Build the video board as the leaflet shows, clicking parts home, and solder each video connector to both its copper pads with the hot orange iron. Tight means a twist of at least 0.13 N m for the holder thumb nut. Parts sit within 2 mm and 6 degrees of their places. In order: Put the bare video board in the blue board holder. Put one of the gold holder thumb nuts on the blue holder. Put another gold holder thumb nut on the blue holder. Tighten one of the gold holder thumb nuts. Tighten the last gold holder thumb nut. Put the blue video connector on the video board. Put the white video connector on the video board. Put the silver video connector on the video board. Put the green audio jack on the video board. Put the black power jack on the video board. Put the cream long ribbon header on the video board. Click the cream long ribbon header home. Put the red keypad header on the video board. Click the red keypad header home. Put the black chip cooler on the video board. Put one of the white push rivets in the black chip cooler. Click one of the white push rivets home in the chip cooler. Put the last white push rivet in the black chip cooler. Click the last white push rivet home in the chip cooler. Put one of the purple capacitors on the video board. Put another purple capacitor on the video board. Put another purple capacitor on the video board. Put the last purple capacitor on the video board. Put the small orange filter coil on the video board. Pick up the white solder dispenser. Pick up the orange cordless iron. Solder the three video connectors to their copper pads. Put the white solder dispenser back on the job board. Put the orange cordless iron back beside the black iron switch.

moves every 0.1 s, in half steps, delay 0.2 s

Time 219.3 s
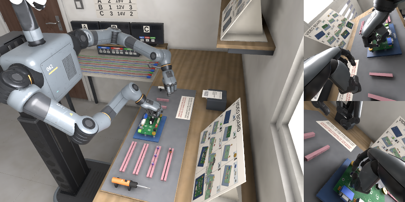C538 R492700476505600502599495486000t516535607i525554610m506545564r486542557e424643397 L512684507499600499467500594017t517477608i526431609m506456575r487460566e433617575

R498522500t503513495i499488492
R498514500 L505502503
R498506500
R500500500
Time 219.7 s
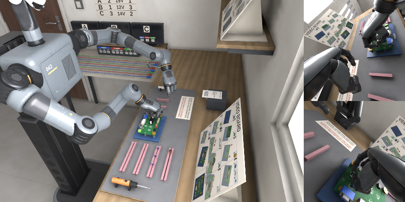C538 R492700476506600502599495485000t516534606i525554609m506545564r486542557e424644397 L512684507499600499467500594017t517477608i526431609m506456575r487460566e433617574

R500494500 L500500500
R500494500
L500500498
hold
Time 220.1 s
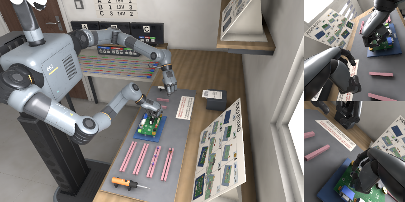C538 R492700476504600502599496485000t516535607i525554610m506545564r486542557e424644397 L513684507499600499467500594017t517477608i526431609m506456575r487460566e433617575

hold
R500496500t502509496i499490494
Rt501503498i500497498
Rt500499500i500501500
Ri500502500
Rt500498500i500503500
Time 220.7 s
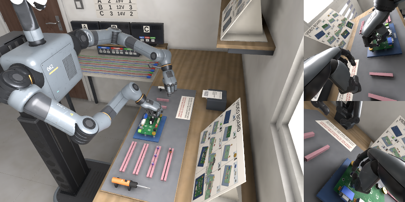C538 R492700476505600502599496485000t516535608i525554610m506545564r486542557e424644397 L513684507499600499467500594017t517477608i526431609m506456575r487460566e433617575

Rt500496500i500505500m500500501r500500501
Rt501494500i501508499m500499505r500499505
Rt501496500m500498507r500499505
Rt501499500m500499507r500499505
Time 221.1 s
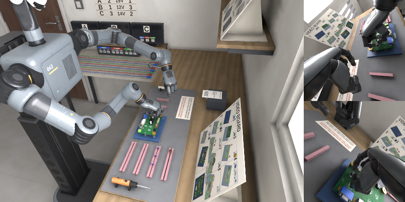C538 R492699476505600502599496485003t516532607i525558610m506545565r487542557e424644397 L513684507499600499467500594017t517477608i526431609m506456575r487460566e433617574

Ri500501500m500500506r500499505
R500498498r500499504
R499488494
R499478484500498500500r500500502e504488479
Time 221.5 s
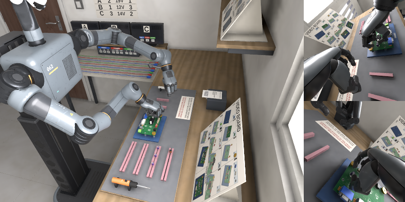C538 R492699476505600502599496485007t517530607i525563609m506543573r487540564e424644397 L513684507499600499467500594017t517477608i526431609m506456575r487460566e433617574

R497480452500490502500r500500501e498484445
R496490419498480502500e484482413
R496498401498476502500e473480397
R495500395500476502500e466474398
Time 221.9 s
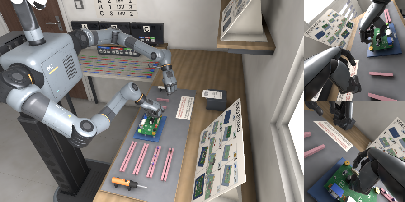C538 R492696469504600502599496490007t517530607i525563609m506543574r487540567e425642391 L513684507499600499467501594017t517477608i526431609m506456575r487460566e433617574

R495500393500476502500e460466400
R495500395498474502500
R495500395498474502500
R495500395498476502500
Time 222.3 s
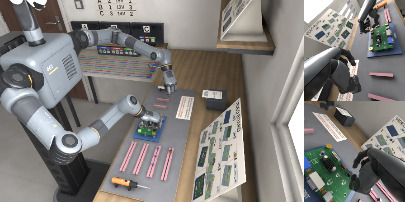C538 R491696449503600502600497507007t517530607i525563609m506543574r487540567e417636369 L513684507499600499467500594017t517477608i526431609m506456575r487460566e433617574

R495500393498476502500e455444433
R495500391500476502500e459438440
R497500393500476502500e463436450
R496502399498476502500
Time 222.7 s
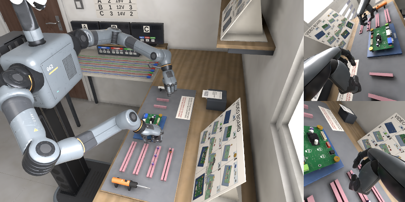C538 R490696423502600501596498528007t517530607i525563609m506543574r487540567e408626352 L513684507499600499467500594017t517477608i526431609m506456575r487460566e433617574

R497510415498480502500
R497520436500484502500
R497528462
R501530482
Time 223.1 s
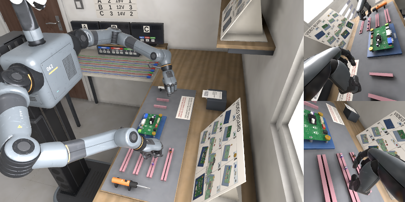C538 R489697405501600500591499542007t517530607i525563609m506543574r487540567e401614344 L513684507499600499467500594017t517477608i526431609m506456575r487460566e433617574

R499522496
hold
hold
hold
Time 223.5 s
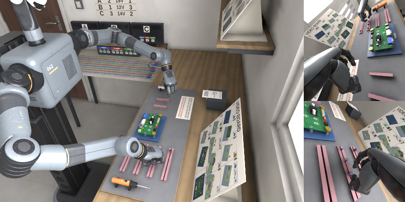C538 R489702399500600501589500545007t517530607i525563609m506543574r487540567e400614343 L513684507499600499467500594017t517477608i526431609m506456575r487460566e433617574

R500506500
R500514500
R500516500
R500514502
R500508502
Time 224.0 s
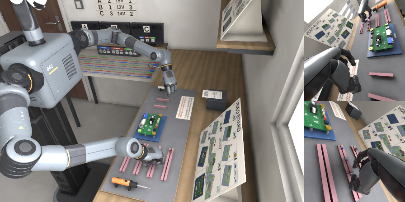C538 R489704399500600501589500545007t517530607i525563609m506543574r487540567e400615344 L513684507499600499467500594017t517477608i526431609m506456575r487460566e433617574

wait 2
Rt501502500i500497500
Rt501504500i500495500
Ri499495500
Rt500503500i500495500
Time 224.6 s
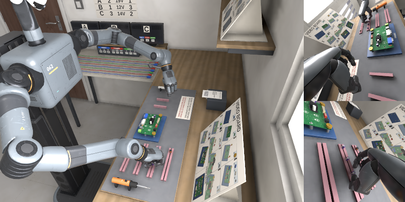C538 R489706400500600501589500545007t517530607i525563609m506543574r487540567e401616344 L513684507499600499467500594017t517477608i526431609m506456575r487460566e433617574

Rt500502500i500495500
Rt500503500i500495500
Rt500498500i500499500
Rt501503498i500496497m500500499r500500499
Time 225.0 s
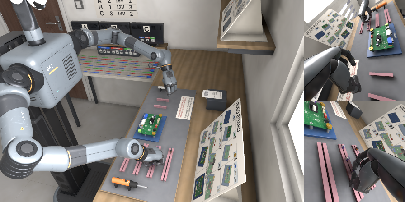C538 R489706400500600501589500545000t518534608i525557609m506543574r487540567e401616344 L513684507499600499467500594017t517477608i526431609m506456575r487460566e433617574

Rt501508495i499492494m500500497r500500497
Rt501511495i499491494
R498498500m500500497r500500497
R498488500t502508497i500492496m500500497r500500497
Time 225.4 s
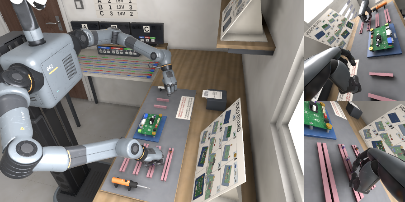C538 R489705400500600501589500545000t517534607i525555609m506543573r487540565e401616344 L513684507499600499467500594017t517477608i526431609m506456575r487460566e433617574

R500474502t502505498i500495497m500500497r500500497
R500452510m500500497r500500497
R500436522m500500497r500500497
R498448555500502500500m500500497e515486503
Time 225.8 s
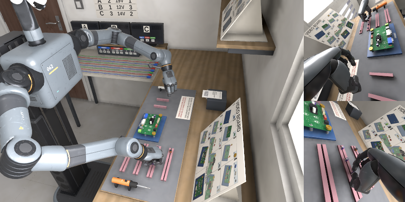C538 R489703400500600501589500545000t517535607i525555609m506544569r487540561e400615344 L513684507499600499467500594017t517477608i526431609m506456575r487460566e433617574

R497474586500506500500m500500497r500501498e526520518
R498492604498506500500i499494496m500501498e536540530
R497498606498506500500i500494497m500501498r500501499e541542537
R496500604500506500500t501506498i499493496r500501499e542540541
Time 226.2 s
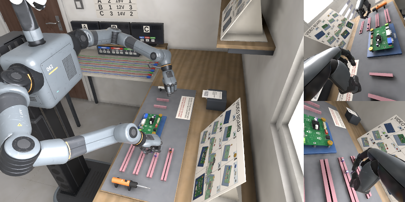C538 R489693408500600501590499544000t517535607i525555609m506544566r487540559e403613344 L512684507499600499467500594017t517477608i526431609m506456575r487460566e433617574

R494500605t501507497i499492495r500501499
R496500604500504500500t501506498i499493496r500501499
R496500602500506500500t501505498i499494496
R496506592500506498500
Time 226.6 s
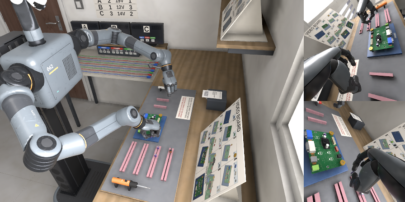C538 R488693434500600500592500540000t517535607i525555609m506545563r487542557e412622353 L513684507499600499467500594017t517477608i526431609m506456575r487460566e433617574

R497512576500504498500e530528552
R496520547e519518537
R498524523
R497518509
